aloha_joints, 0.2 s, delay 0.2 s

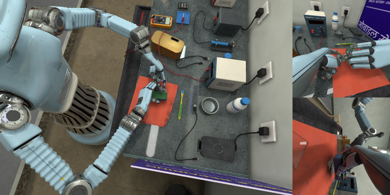R joints 55 50 -67 109 60 -17 -54, 518 64 46, 73 16 -66, -20 98 3, 40, tips 16 60 127, 25 118 128, 7 117 128, -11 109 122, -28 112 106. L joints 16 48 -10 116 66 -66 47, 477 140 39, -37 -64 -68, -92 14 37, 0, tips 34 -119 86, 32 -167 127, 6 -62 69, -9 -58 63, -21 -58 56. Torso joints 318. Camera 520 -213 889, -6 29 -95, 99 16 -1
[0.278, 0.834, -0.167, 2.017, 1.145, -1.147, 0.824, 0.00, 0.034, -0.119, 0.086, 0.032, -0.167, 0.127, 0.006, -0.062, 0.069, -0.009, -0.058, 0.063, -0.021, -0.058, 0.056, 0.959, 0.876, -1.165, 1.895, 1.051, -0.294, -0.944, 0.37, 0.016, 0.060, 0.127, 0.025, 0.118, 0.128, 0.007, 0.117, 0.128, -0.011, 0.109, 0.122, -0.028, 0.112, 0.106, 0.318]

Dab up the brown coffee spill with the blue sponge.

[0.289, 0.837, -0.176, 2.008, 1.144, -1.167, 0.837, 0.00, 0.034, -0.119, 0.086, 0.028, -0.168, 0.126, 0.006, -0.063, 0.069, -0.009, -0.058, 0.063, -0.021, -0.058, 0.056, 0.958, 0.868, -1.204, 1.857, 1.072, -0.232, -0.981, 0.23, 0.016, 0.063, 0.127, 0.025, 0.113, 0.127, 0.007, 0.113, 0.127, -0.011, 0.109, 0.122, -0.028, 0.111, 0.106, 0.317]
